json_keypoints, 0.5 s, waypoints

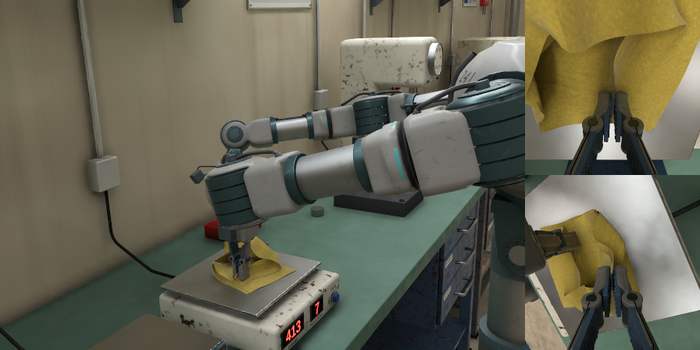R 609 -53 167, -14 34 -93, 87 -42 -28, 3. L 545 15 108, 1 -1 -100, -100 7 -1, 3. Base. Camera -74 885 622, 52 -81 -27, -85 -53 -4
{"right": {"points": [625.0, -93.9, 278.5, 598.9, -48.1, 170.1, 618.4, -57.4, 163.8]}, "left": {"points": [544.3, 16.4, 228.1, 533.9, 15.8, 108.0, 556.4, 14.1, 108.2]}, "base": [0.0, 0.0, 0.000]}

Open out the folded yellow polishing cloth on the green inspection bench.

{"right": {"points": [622.0, -96.1, 284.6, 598.4, -51.6, 175.2, 615.2, -61.5, 169.4]}, "left": {"points": [543.9, 16.0, 234.1, 534.7, 15.4, 114.1, 554.6, 14.0, 114.2]}}
